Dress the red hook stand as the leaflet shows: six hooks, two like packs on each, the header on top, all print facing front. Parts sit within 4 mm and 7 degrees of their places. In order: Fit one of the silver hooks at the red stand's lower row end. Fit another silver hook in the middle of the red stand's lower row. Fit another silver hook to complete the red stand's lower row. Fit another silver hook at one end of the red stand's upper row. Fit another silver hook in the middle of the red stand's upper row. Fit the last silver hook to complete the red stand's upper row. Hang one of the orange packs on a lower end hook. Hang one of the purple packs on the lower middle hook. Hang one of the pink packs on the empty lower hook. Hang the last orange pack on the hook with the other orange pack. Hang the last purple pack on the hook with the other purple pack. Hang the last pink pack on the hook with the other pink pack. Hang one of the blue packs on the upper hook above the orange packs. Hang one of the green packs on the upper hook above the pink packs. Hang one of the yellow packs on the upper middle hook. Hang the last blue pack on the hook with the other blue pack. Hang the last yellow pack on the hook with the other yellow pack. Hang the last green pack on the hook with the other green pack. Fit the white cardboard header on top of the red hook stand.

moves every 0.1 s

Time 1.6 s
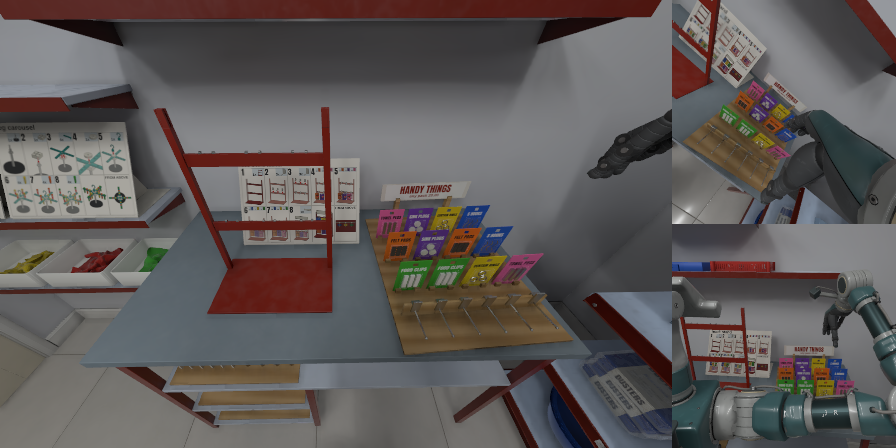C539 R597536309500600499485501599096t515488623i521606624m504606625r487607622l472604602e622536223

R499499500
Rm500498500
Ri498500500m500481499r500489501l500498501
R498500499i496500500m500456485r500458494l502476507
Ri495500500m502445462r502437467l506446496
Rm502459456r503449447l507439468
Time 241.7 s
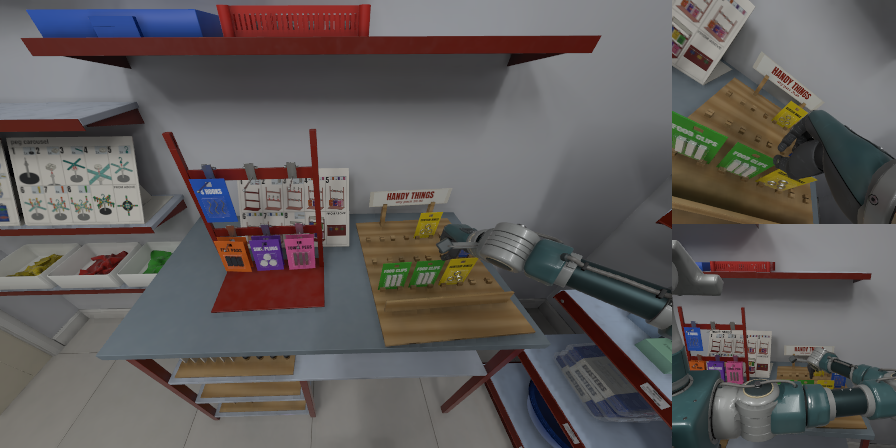C539 R577616360500598522502478597000t515536625i516557625m507544574r490540567l479540560e625561258

hold
R499499499
hold
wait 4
R498499499
hold
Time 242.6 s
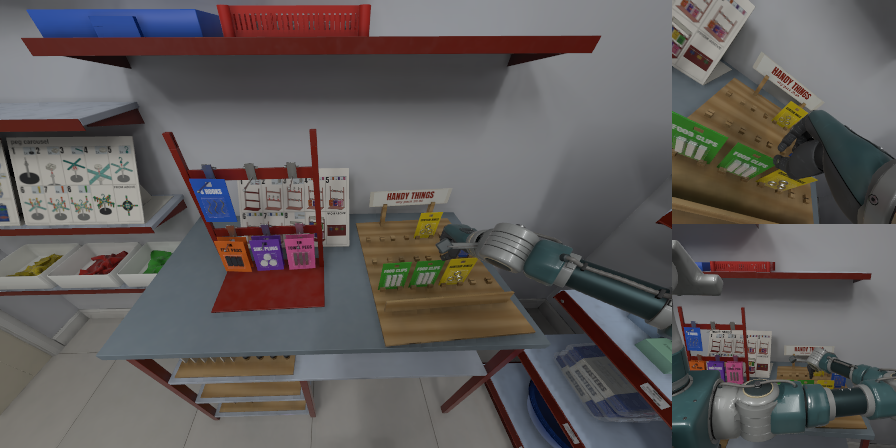C539 R577616361500597522502478597000t515536625i516557625m507544574r490540567l479540560e625561258

hold
hold
R499506499501499499500t500499500i500502501
R499514500501498499500
R499518499
R499516499t500499500
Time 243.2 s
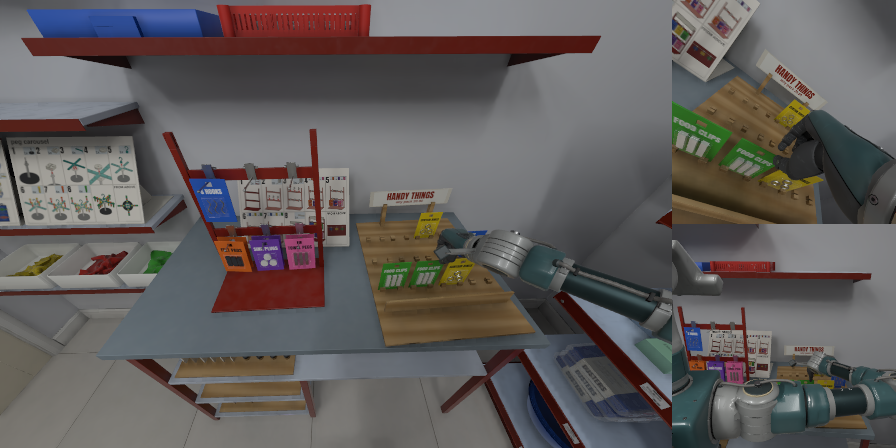C539 R577620361500597523500477597001t515535625i516559626m507544574r490540567l479540560e625561259

R500509499501500500500
R500503499
hold
hold
Rt500506500i500493500
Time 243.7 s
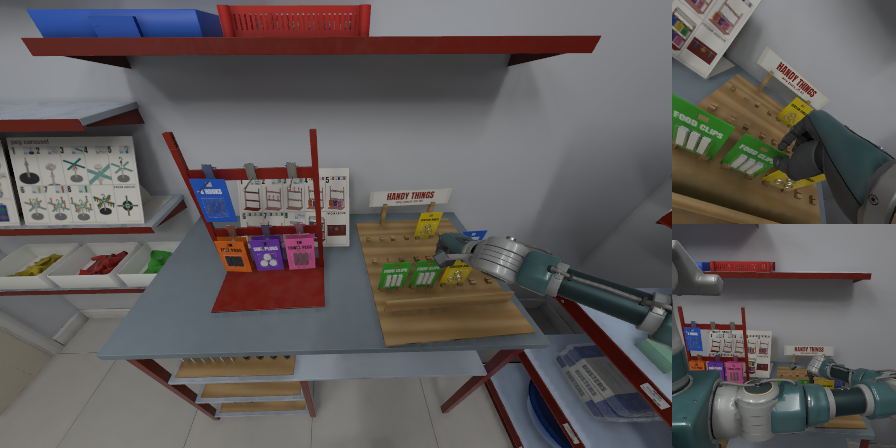C539 R577623361500597524500476597002t515535625i516559626m507544574r490540567l479540560e625561259

hold
Ri501492499
hold
R499497499t500506498i501492498m500500499r500500498l500500499
R499492499t501509497i501491497m500500497r500500497l500500497
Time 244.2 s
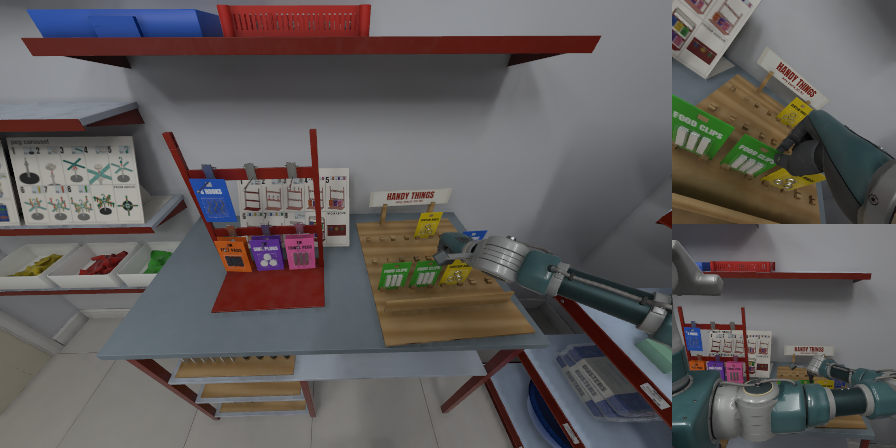C539 R577622361500597524500476597000t515539625i516552626m507544573r490540566l479540559e625561259

R499487498
R498484498t501509497i502491497m500500497r500500497l501500497
R498483499t501508497m500500497r500500497
R499484499m500500497l501501498
R499488499i501491497m500500497r500500497l500500498
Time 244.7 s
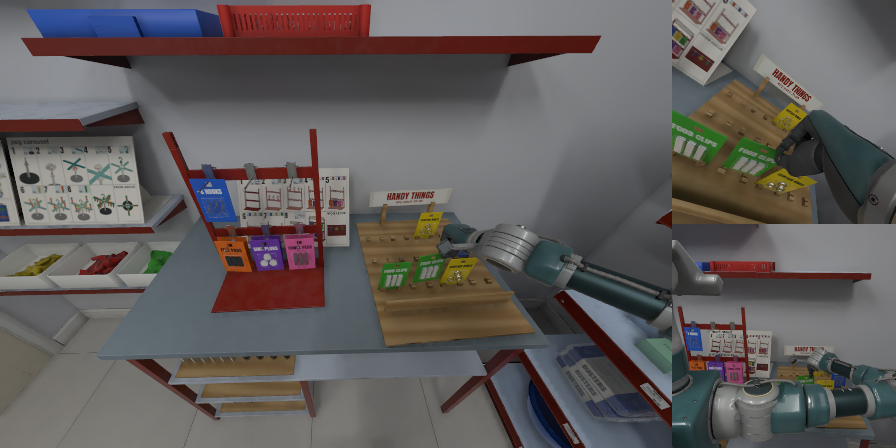C539 R577615361500597524500476597000t515540624i517552626m507544568r490540561l479540555e625561258

hold
Rm500500497r500501497l500500498
hold
hold
R497494492
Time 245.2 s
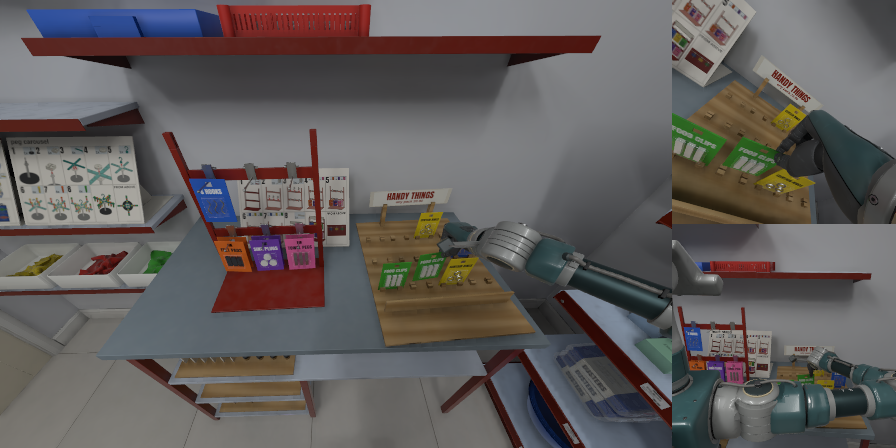C539 R577614361500597524500476597000t515539624i517552626m507544565r490541558l478540553e625561257

R494489484i501492497m500501499r500501499l500501499
R486480474
R476473469
R465470472
R457471480500500501500
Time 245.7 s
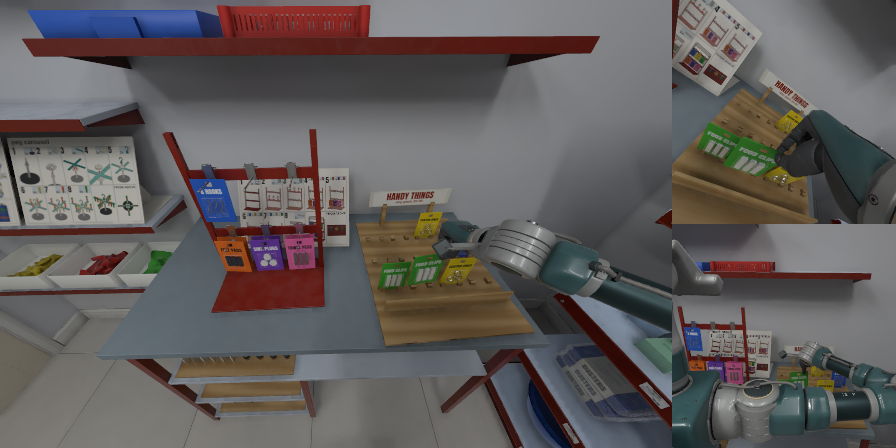C539 R566602349500597524500476597000t515540624i517552626m507545564r490541557l478541552e626560253

R452473488
R450474492500501501500
R449475495500501501500e484488544
R448475497500501502500e481483547
R448475499
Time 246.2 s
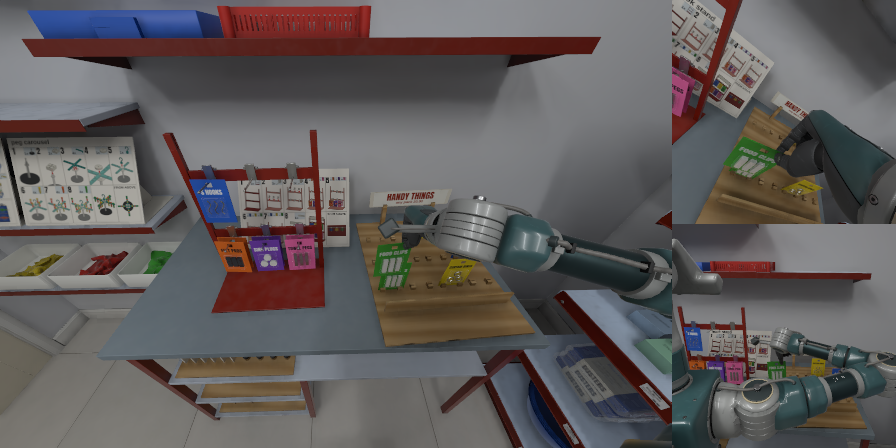C539 R540589345498597525502475597000t515540624i517552626m507545564r490542557l478541552e619555274

R448476500500501501500
R448476502501501501500
R448476502
R448476502500500502500t502509498r500501500e458480539
R449475503e457476533
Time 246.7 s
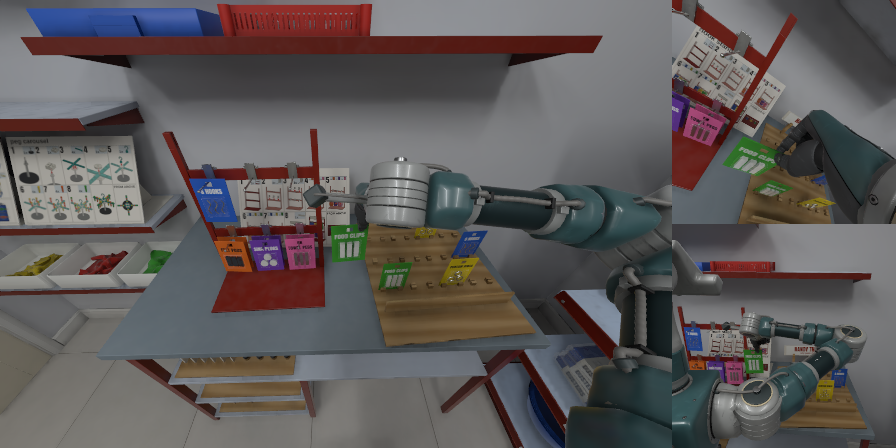C539 R514577347496597525504475597000t515540625i517552626m507545564r490542557l478541552e600545299

R449475503501501501500
R449476504
R449476507501500501500
R452476510
R461480516e464486511
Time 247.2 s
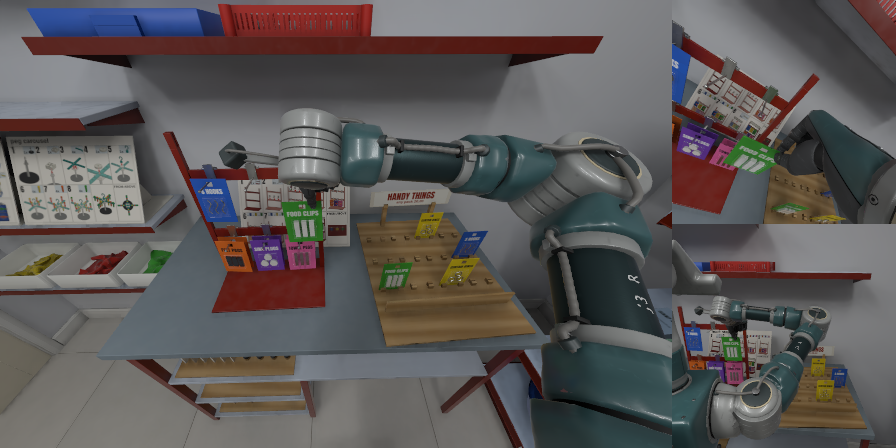C539 R489564351495596526505474596000t515540625i516552626m507545564r490542557l478541552e575535313

R472486521
R486493521
R495499517
R499501509
R499500502
